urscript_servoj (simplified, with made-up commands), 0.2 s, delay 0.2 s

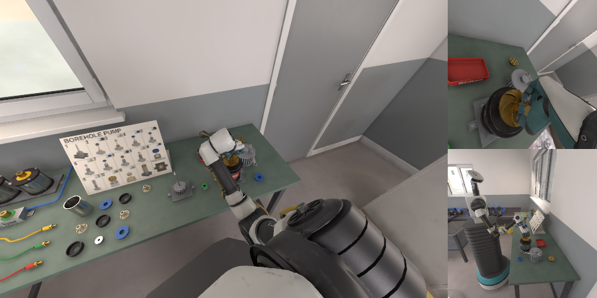R joints 15 8 109 -26 -104 52, 439 -358 170, 0 1 -100, 44 -90 0, 0, tips 18 35 105, 19 58 107, 6 43 72, -10 40 64, -21 40 58. Torso joints 412. Base. Head -35 45. Camera 61 -52 716, 57 -40 -71, -57 -82 0
servoj([0.2689, 0.1359, 1.8953, -0.4462, -1.8109, 0.9143])
rq_move(254)
set_thumb([0.018, 0.035, 0.105])
set_index([0.019, 0.058, 0.107])
set_middle([0.006, 0.043, 0.072])
set_ring([-0.010, 0.040, 0.064])
set_little([-0.021, 0.040, 0.058])
set_torso([0.412])
set_base([0.000, 0.000, 0.0000])
set_head([-0.6110, 0.7855])

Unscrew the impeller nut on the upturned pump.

servoj([0.1423, 0.3386, 2.0550, -0.0373, -1.6569, 0.6409])
rq_move(255)
set_thumb([0.019, 0.051, 0.097])
set_index([0.022, 0.041, 0.097])
set_middle([0.006, 0.043, 0.068])
set_ring([-0.010, 0.040, 0.060])
set_little([-0.021, 0.040, 0.054])
